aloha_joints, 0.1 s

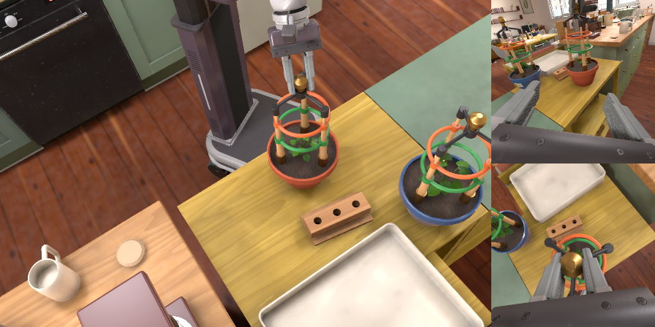R joints 22 -3 44 117 74 -15 136, 364 -372 1144, 30 -39 -87, -81 -58 -2, 29. L joints 22 67 21 112 -97 -76 140, 325 63 1042, 17 -97 -18, -94 -11 -32, 94. Torso joints 895. Base. Camera 623 -911 1876, -33 39 -86, 88 46 -12
[0.376, 1.174, 0.371, 1.957, -1.693, -1.327, 2.440, 1.00, 0.389, -0.057, 0.766, 2.046, 1.289, -0.261, 2.366, 0.31, 0.895, 0.000, 0.000, 0.000]

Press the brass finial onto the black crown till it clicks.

[0.377, 1.172, 0.371, 1.959, -1.694, -1.326, 2.440, 1.00, 0.392, -0.035, 0.725, 2.067, 1.316, -0.255, 2.336, 0.20, 0.895, 0.000, 0.000, 0.000]
